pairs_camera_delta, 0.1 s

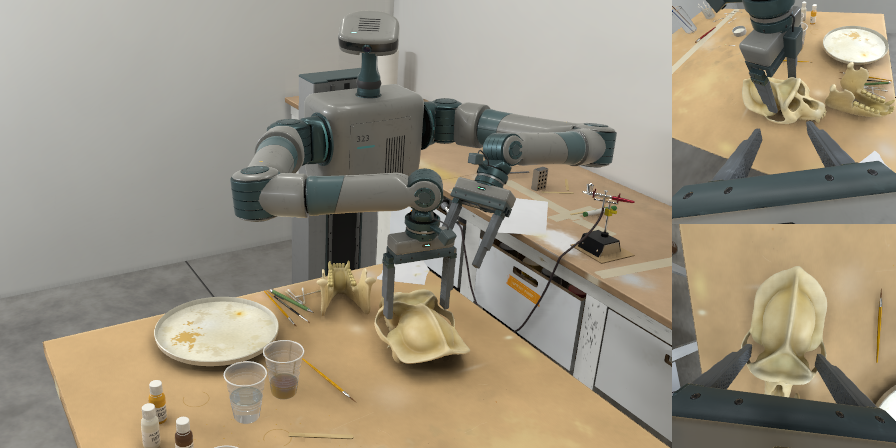R 167 171 1649, -2 91 41, -94 13 -32, 117. L 264 68 1724, -41 90 -15, -79 -27 55, 83. Camera 912, 2 -91 -41

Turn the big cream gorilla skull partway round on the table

R: position x=+0 y=+15 z=+7 rotation rx=-0.1 ry=+0.0 rz=+0.0 | L: position x=+0 y=+0 z=+0
